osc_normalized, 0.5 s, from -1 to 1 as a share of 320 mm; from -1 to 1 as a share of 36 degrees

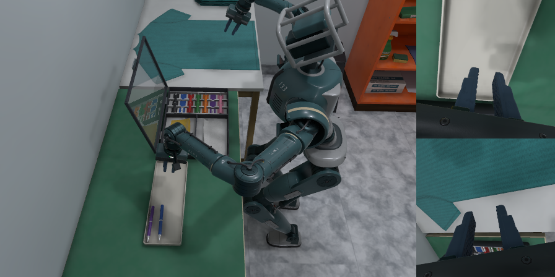R 361 -451 208, 39 -1 -92, -92 -1 -39, 30. L 514 319 74, 18 1 -98, 98 11 18, 20. Base. Camera 262 1089 1148, 9 -66 -75, -99 -13 0

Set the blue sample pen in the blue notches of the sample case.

[0.000, 0.000, 0.000, 0.000, 0.000, 0.000, 0.46, -0.019, 0.442, -0.014, -0.020, 0.198, 0.039, 0.63, 0.000, 0.000, 0.000]
